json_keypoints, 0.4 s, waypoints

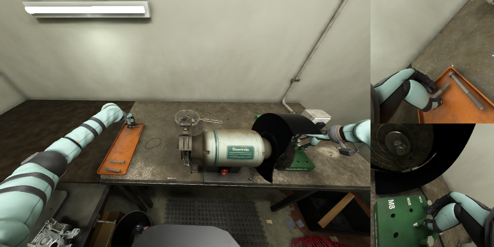R 455 -495 105, 4 -1 -100, 85 52 3, 10, tips 12 28 104, 18 49 105, 3 52 106. L 638 347 20, -2 -1 -100, -100 -6 2, 19, tips 13 -23 104, 18 -55 106, 3 -55 105. Base. Head 2 40. Camera 102 2 550, 73 2 -68, 3 -100 0
{"right": {"points": [450.6, -493.6, 224.4, 442.7, -503.0, 104.1, 468.0, -487.6, 104.9], "thumb": [12.4, 28.2, 104.4], "index": [18.1, 49.4, 104.6], "middle": [2.9, 51.5, 105.7]}, "left": {"points": [640.4, 347.3, 139.6, 619.2, 345.4, 20.0, 657.7, 347.7, 19.3], "thumb": [12.7, -23.5, 104.2], "index": [17.8, -54.8, 105.6], "middle": [3.3, -54.6, 105.0]}, "base": [0.0, 0.0, 0.000], "head": [0.031, 0.699]}

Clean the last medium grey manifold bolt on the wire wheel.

{"right": {"points": [451.5, -493.2, 224.5, 447.6, -500.1, 104.3, 464.7, -489.7, 104.8], "thumb": [10.9, 37.1, 101.5], "index": [17.4, 47.1, 104.5], "middle": [3.4, 45.2, 103.3]}, "left": {"points": [641.0, 348.6, 135.4, 623.2, 346.6, 15.8, 651.8, 348.3, 15.0], "thumb": [12.7, -27.5, 104.6], "index": [17.8, -47.7, 105.6], "middle": [3.3, -48.7, 105.4]}, "base": [0.0, 0.2, 0.000]}
